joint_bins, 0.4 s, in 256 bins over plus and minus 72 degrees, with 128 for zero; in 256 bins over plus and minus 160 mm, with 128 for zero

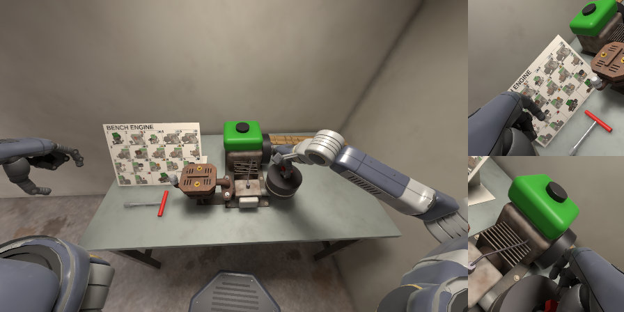R joints 50 75 -84 109 55 -71 39, 499 -134 201, -1 0 -100, 94 34 -1, 30, tips 18 16 107, 16 77 108, 6 43 74, -10 40 66, -22 39 60. L joints 101 73 -37 109 95 -108 -7, 297 434 363, 0 -1 -100, -98 18 0, 44, tips 15 -6 120, 15 -88 122, 7 -44 74, -10 -40 66, -21 -39 59. Torso joints 550. Base. Head 5 47. Camera 112 8 671, 68 5 -73, 8 -100 0

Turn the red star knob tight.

139 126 128 132 131 129 121 75 127 128 128 128 128 128 128 128 128 128 128 128 128 128 128 128 128 128 128 128 128 128 118 128 128 128 128 128 128 128 128 128 128 128 128 128 128 128 128 128 128 128 128 128
